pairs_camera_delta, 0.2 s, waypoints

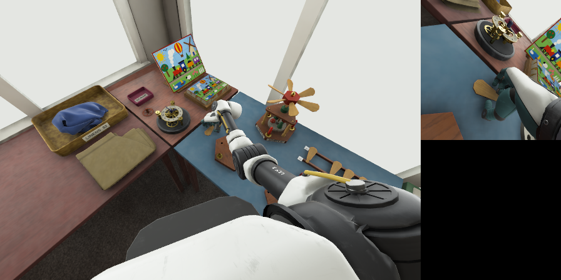R 2 -61 921, 0 55 83, -86 -42 28, 24, tips 17 20 106, 16 74 107, 7 43 74, -10 40 66, -21 40 59. Base. Camera 732, 0 -55 -83

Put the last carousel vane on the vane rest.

position x=+0 y=+0 z=+0 rotation rx=+0.1 ry=+0.0 rz=+0.0 grip=-1 thumb thumb_x=+0 thumb_y=+2 thumb_z=+0 index index_x=+0 index_y=-3 index_z=+0 middle middle_x=+0 middle_y=+0 middle_z=+0 ring ring_x=+0 ring_y=+0 ring_z=+0 little little_x=-1 little_y=+0 little_z=-1 | base forward=+0 left=+0 turn_left=+0.0
